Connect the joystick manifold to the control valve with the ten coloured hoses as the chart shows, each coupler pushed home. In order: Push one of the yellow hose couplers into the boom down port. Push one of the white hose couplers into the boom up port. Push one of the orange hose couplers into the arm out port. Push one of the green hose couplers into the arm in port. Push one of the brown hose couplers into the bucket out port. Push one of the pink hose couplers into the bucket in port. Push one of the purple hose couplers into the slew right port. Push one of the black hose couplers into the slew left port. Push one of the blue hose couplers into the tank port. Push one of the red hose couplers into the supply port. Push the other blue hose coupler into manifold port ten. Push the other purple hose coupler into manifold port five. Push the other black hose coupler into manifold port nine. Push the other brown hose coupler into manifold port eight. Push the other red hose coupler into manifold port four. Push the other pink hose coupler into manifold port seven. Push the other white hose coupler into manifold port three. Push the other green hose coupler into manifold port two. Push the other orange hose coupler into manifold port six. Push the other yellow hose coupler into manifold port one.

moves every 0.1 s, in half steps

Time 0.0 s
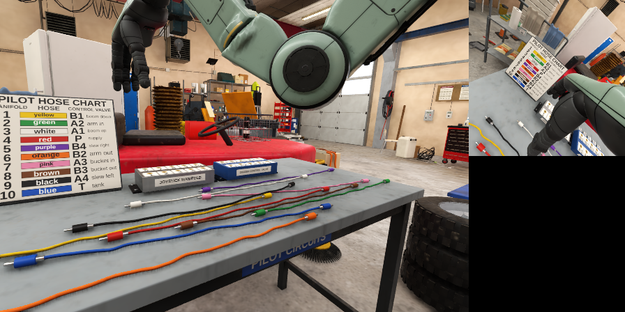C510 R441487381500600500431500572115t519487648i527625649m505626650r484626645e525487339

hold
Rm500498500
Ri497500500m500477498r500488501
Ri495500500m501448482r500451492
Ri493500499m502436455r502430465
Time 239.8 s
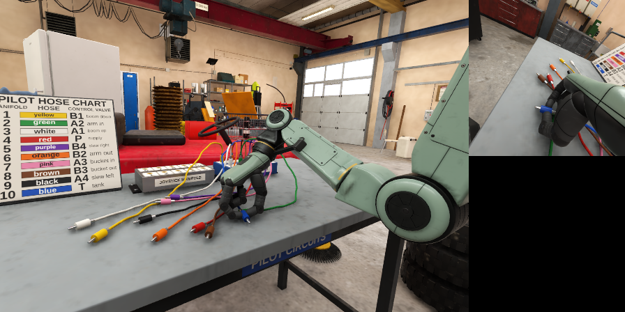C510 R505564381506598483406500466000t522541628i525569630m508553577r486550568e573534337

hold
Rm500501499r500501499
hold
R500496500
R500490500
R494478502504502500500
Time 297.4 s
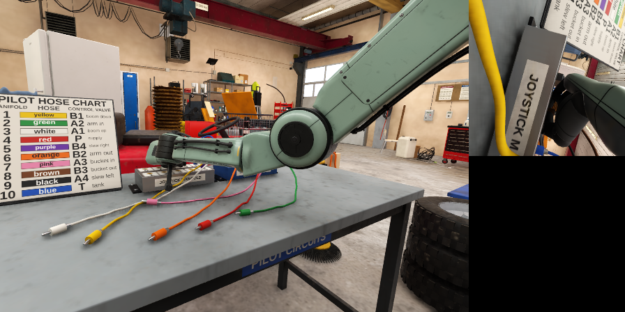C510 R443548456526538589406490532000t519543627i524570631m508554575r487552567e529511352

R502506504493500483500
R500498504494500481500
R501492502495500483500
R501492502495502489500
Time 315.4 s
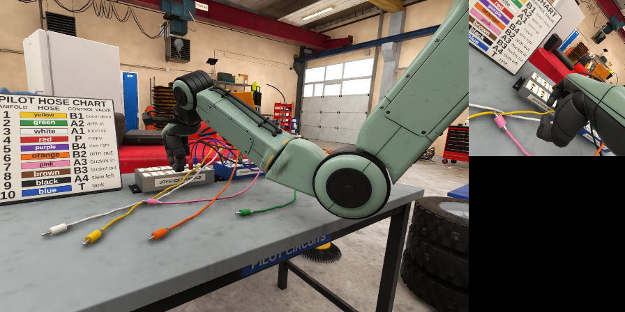C510 R456542411494598517456482588011t522535629i523578630m508552590r487549580e545526338

R505534461460530545500
R505536465463526542500
R505534470469522535500
R502526480476516525500
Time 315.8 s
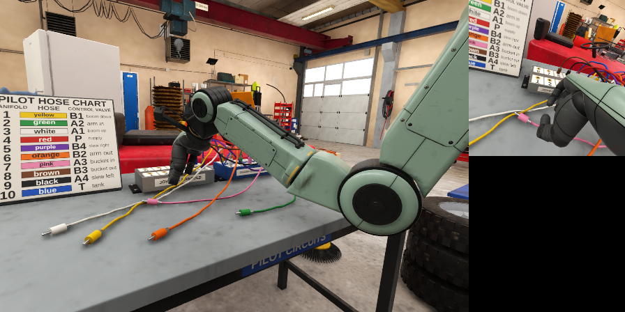C510 R456549402467594496477496597011t522535629i523578630m508552590r487549580e554530335

R502518488485510515500
R502508495492506508500
hold
hold
hold
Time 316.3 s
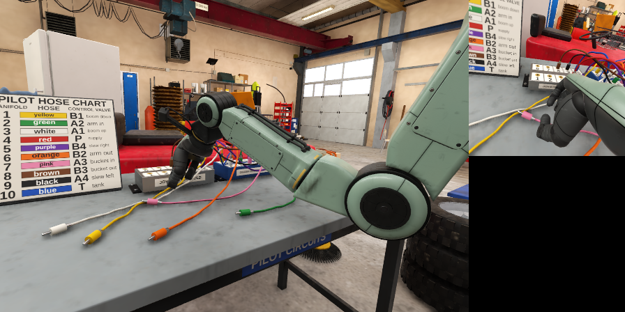C510 R456551401461592492481500598011t522535629i523578630m508552590r487549580e556531334

R492510497
R485520495502502499500
R478532494502504499500
R475542493500504500500
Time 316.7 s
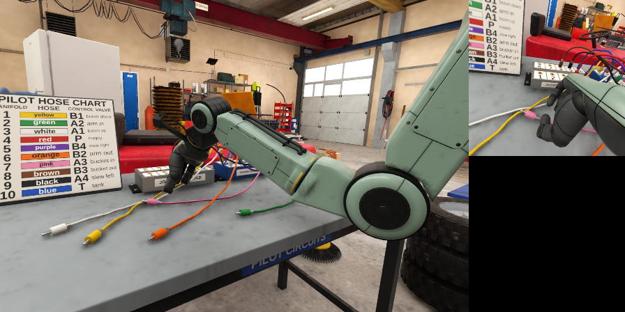C510 R453555400462592493482500598011t522535629i523578630m508552590r487549580e555531334

R478544494500504500500
R482538494
R483528496
R483518496
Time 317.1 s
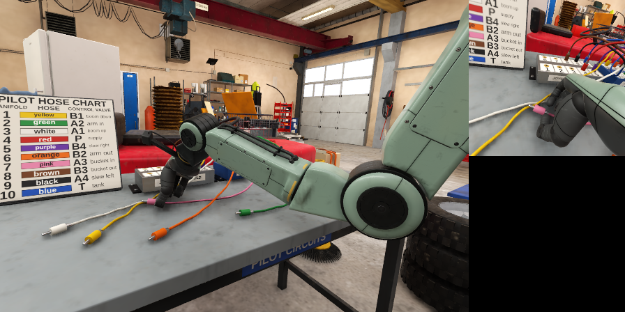C510 R449563399462592494484500599011t522535629i523578630m508552590r487549580e553530333

R483510496
R483506496
R490506498
R497506499
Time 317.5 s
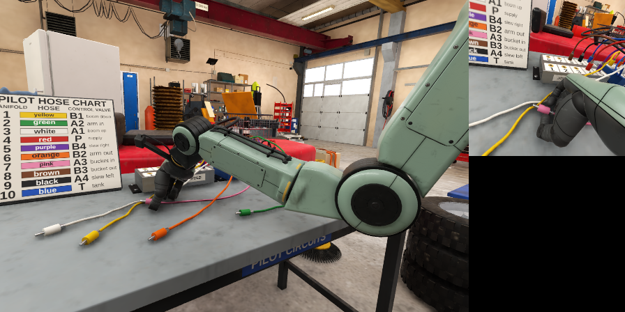C510 R445564399461592494484500599011t522535629i523578630m508552590r487549580e551529333

hold
Ri500499501
hold
hold
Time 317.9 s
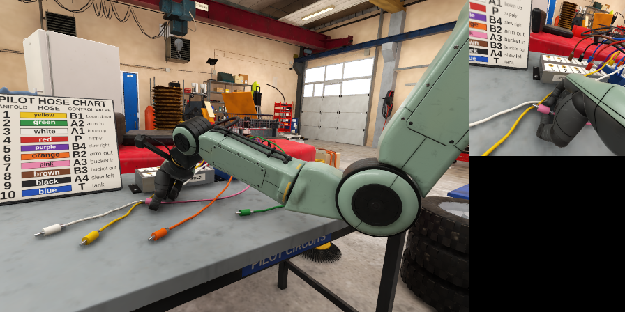C510 R446564399461592494484500599011t522535629i523578631m508552590r487549580e551529333

hold
R496504500t499499500i500498500
R493504499
R493504499i500499499
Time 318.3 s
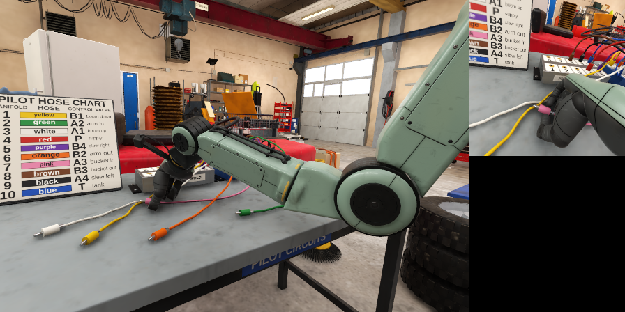C510 R445564399461592494484499599011t522535629i523577631m508552590r487549580e551529334

R497506497
Rt501500500
hold
R500506500
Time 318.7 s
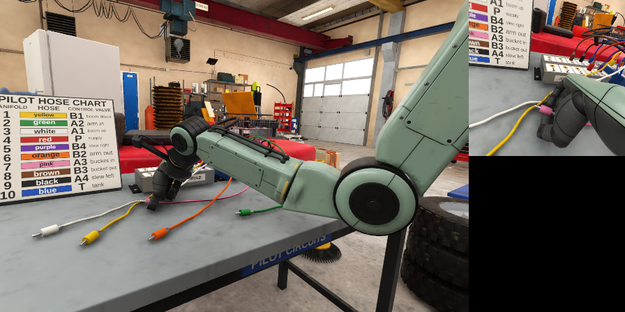C510 R444564398461592494484499599011t522535628i523578630m508552590r487549580e551529334

hold
hold
Rt500503500i501497500
R500504500t500505500i501495500
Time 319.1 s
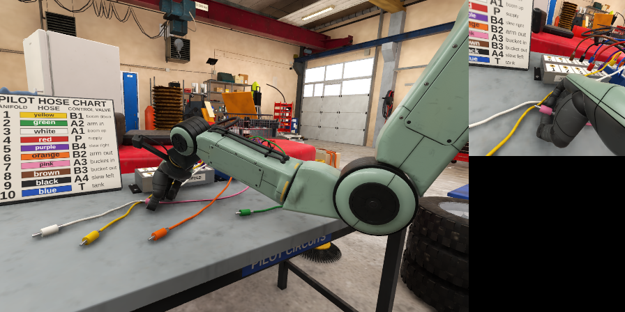C510 R444565399461592494484499599010t523535628i523577630m508552590r487549580e551529334

hold
Ri500495500
Ri500495500
Ri500495500
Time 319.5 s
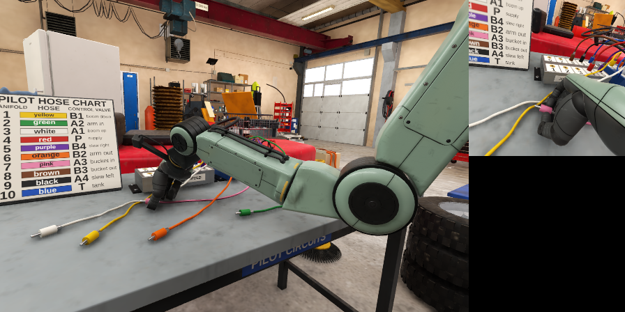C510 R444564399461592494484499599004t523540629i524573631m508552590r487549580e550529334

Rt499497500i500499500
Rt501506497i502491496m500500498r500500498
Rt502516492i504484491m500500496r500500496
Rt503522488i505479487
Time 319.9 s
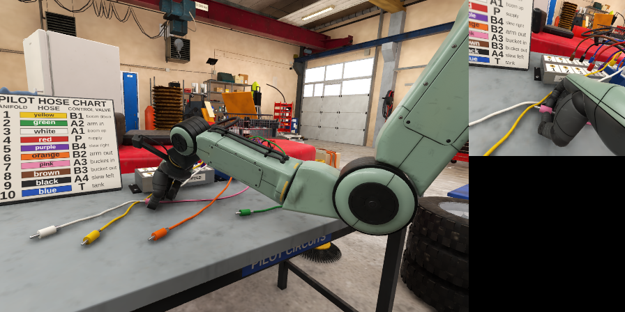C510 R444565399461592494484499599001t523541628i526570630m508552588r487549578e550529334

Rm500500496r500500496
Rt503520490i501481489m500500496r500500497
Rm500500496r500500497
Rm500500496r500500497
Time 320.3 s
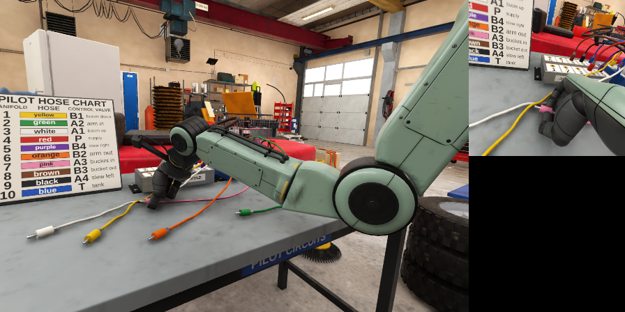C510 R444565398461592494484499599000t522541628i525569629m508552583r487549574e550529334

Rt503521489i504480489m500500496r500501497
hold
Rm500500497r500501497
hold
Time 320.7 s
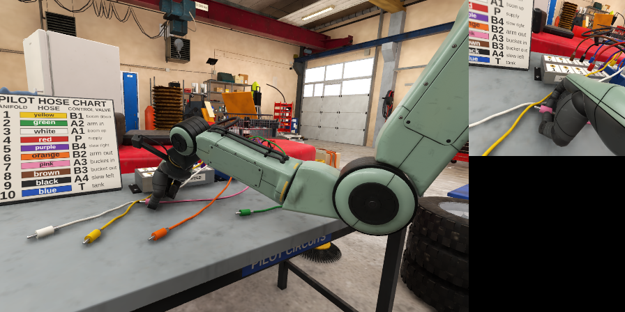C510 R444564398461592494484499599000t522541628i524569630m508552578r487550571e550529334

Rm500501498r500501497
hold
hold
R501498497
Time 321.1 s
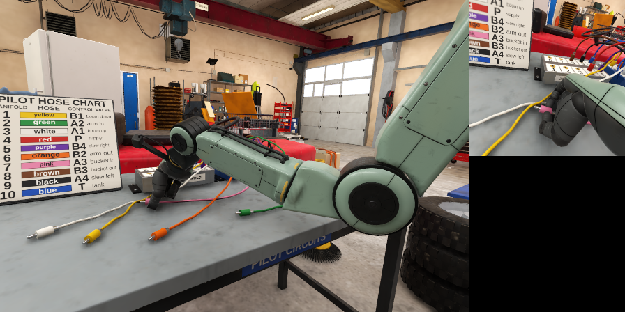C510 R444564398461592494484499599000t522541628i524569630m508553577r487551568e550529334

R503488497
R502470499501500497500
R502454504506496493500
R495444515515488483500
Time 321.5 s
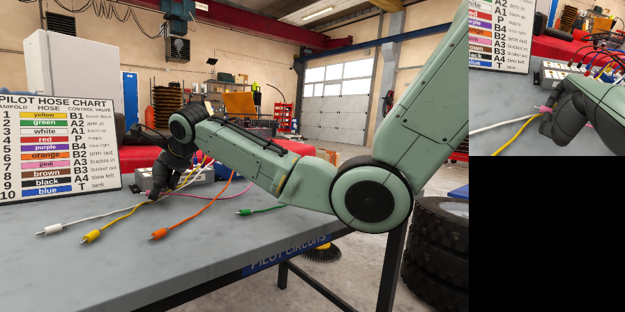C510 R445557399465594497482497598000t522541628i524569630m508553577r487551568e549529334

R486442530523482473500
R480446545531478465500
R476452556539474458500
R475456558542470454500
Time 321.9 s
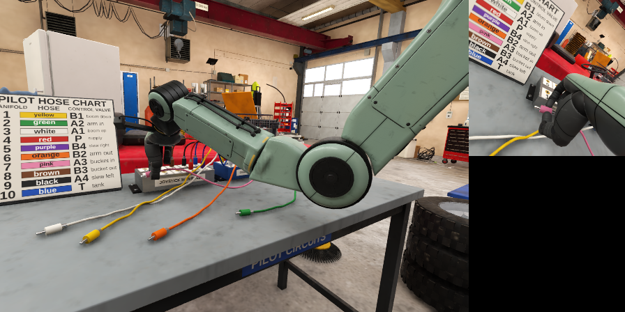C510 R441546410492598518460481590000t522541628i524569630m508553577r487551568e538522339

R475458558542470454500
R477460558542470454500
R477460559543470454500
R479462559543470454500
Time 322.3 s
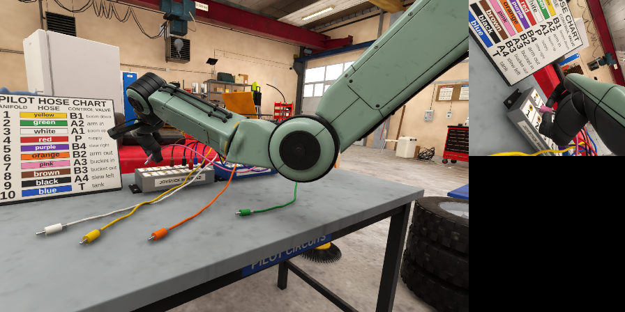C510 R437536425519585549433475570000t522541628i524569630m508553577r487551568e527514343

R479462559542468454500
R479464559542468456500
R482468560542470456500
R485480558539472460500
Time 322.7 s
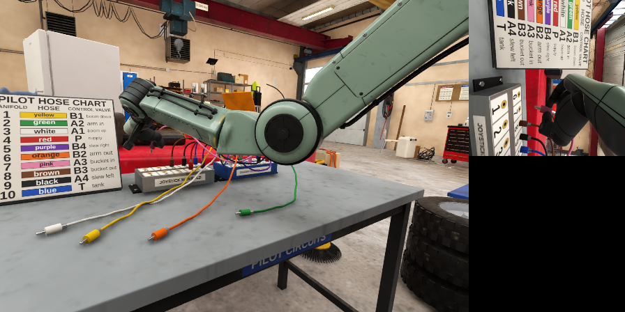C510 R433527439530556577412485545000t522541628i524569630m508553577r487551568e522508346

R488494555533474464500
R495522545524480475500
R500544537515488485500
R504556524508494494500
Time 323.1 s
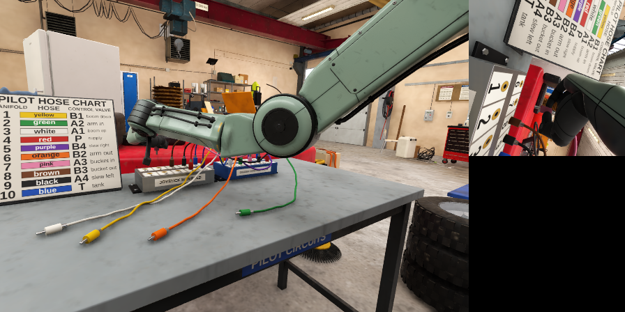C510 R432532450529538588406495533000t522541628i524569630m508553577r487551568e521506350

R504554514
R503542507
R502524504
R503512501
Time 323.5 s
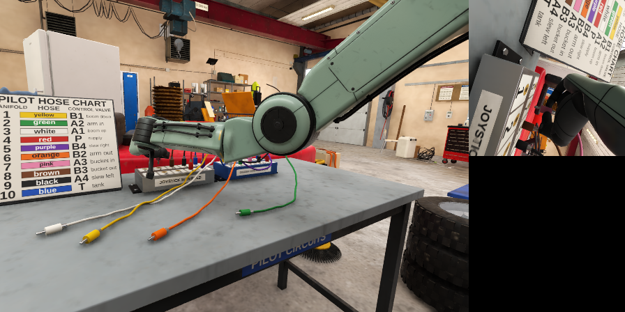C510 R433539451528537589406494532000t522541628i524569630m508553577r487551568e521505351

hold
hold
hold
R500506500500500504500
R502512499499500509500
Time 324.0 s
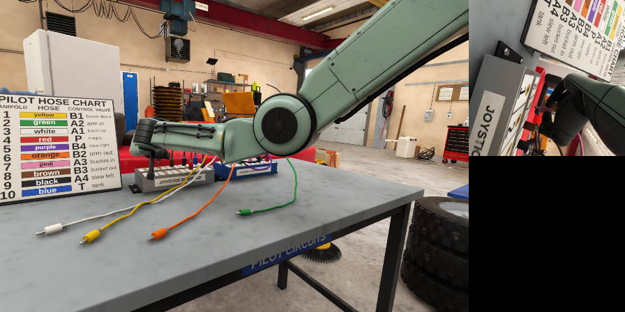C510 R433540451527538589406493532000t522541628i524569630m508553577r487551568e522506351

R502516499502498510500
R502516499503498507500
R501514502
R501512502
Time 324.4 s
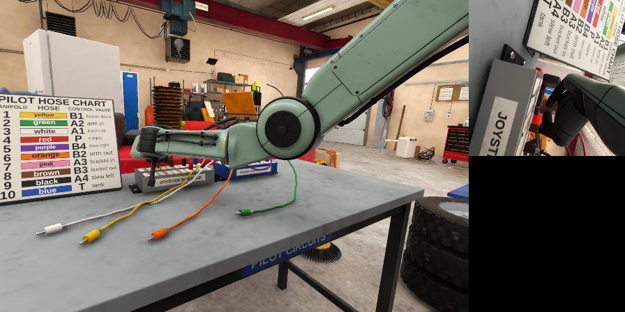C510 R433543451524538589406487531000t521541628i524569630m508553577r487551568e523507351

R502512499
R502512499
hold
hold
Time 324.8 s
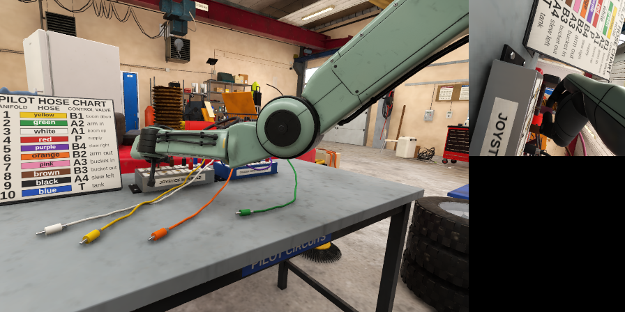C510 R433543451524538589406487531000t520542628i524569630m508553577r487551568e523506351

R503500501
R503488501
R500488500500502500500
R498494496
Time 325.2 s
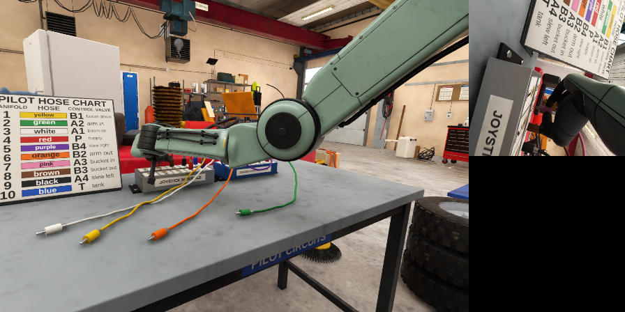C510 R433542451525539589406487532000t521541628i524569630m508553577r487551568e523507351

R498502496
R500508500
R498510501
R500510500
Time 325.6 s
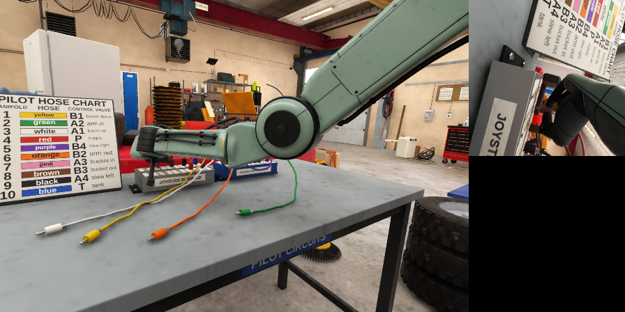C510 R433543451525538589406487532000t521541628i524569630m508553577r487551568e522506351

R500508500
R500508500
hold
hold
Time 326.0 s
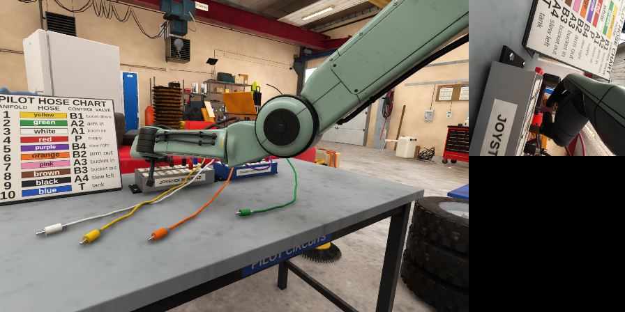C510 R433543451525538589406487532000t520541628i524569630m508553577r487551568e522506351

R502498499
R502488499t506522488m500501499r500501500
R498488501
R497494503
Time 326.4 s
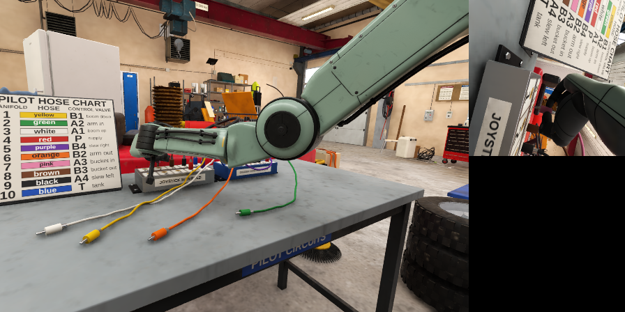C510 R433541451525538589406487532001t521541628i524569630m508554576r487551568e523507350

R499504503
R500508500
R500512500
R500512500
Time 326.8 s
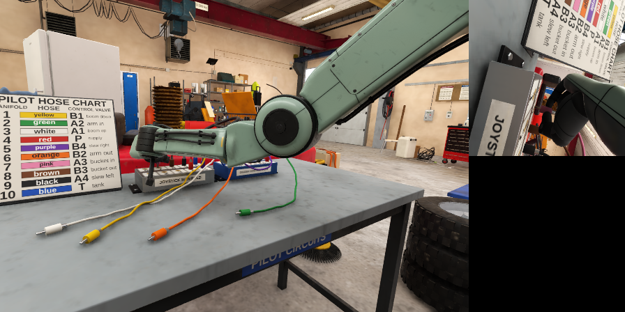C510 R432543451525538589406487532001t521541628i524569630m508554576r487552568e522506351

hold
hold
hold
R502502499
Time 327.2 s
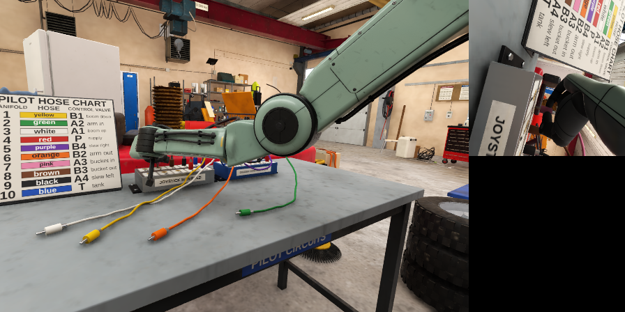C510 R432543451525538589406487532001t521541628i524569630m508554576r487552568e522506351

R502494499
R502494499
R504496498
hold
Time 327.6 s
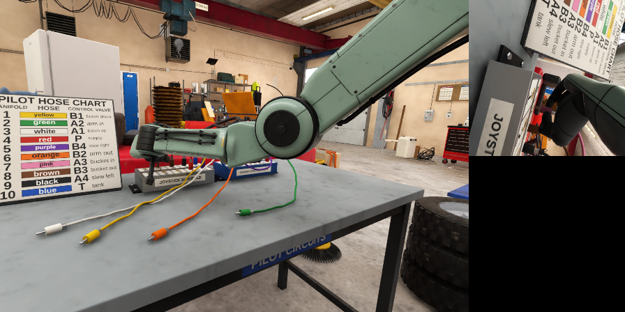C510 R433542451525538589406487532001t522541628i524569630m508554576r487552568e523507350

hold
hold
R500500504
R502500506
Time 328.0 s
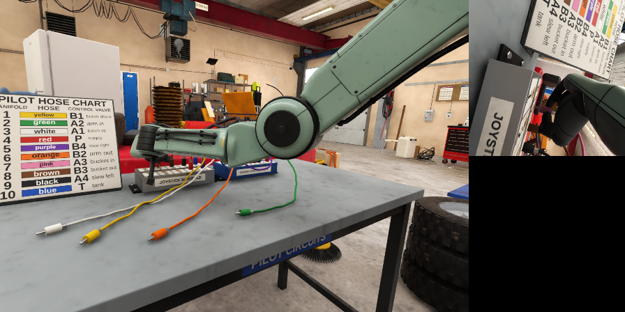C510 R433542451525538589406487532001t522541628i524569630m508554576r487552568e523507351

R502504504
R501506502
R500506500
R500508500
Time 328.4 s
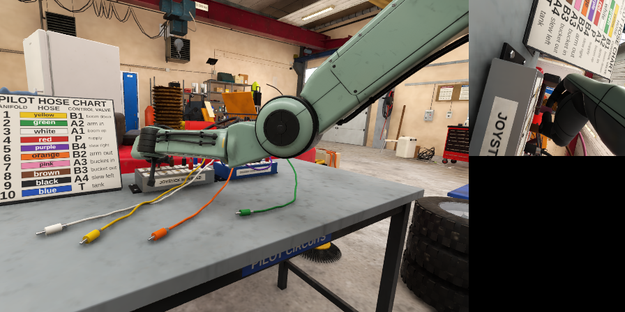C510 R433543452525538589406487532001t522541628i524569630m508554576r487552568e522506351

hold
hold
R500506500
R500508500
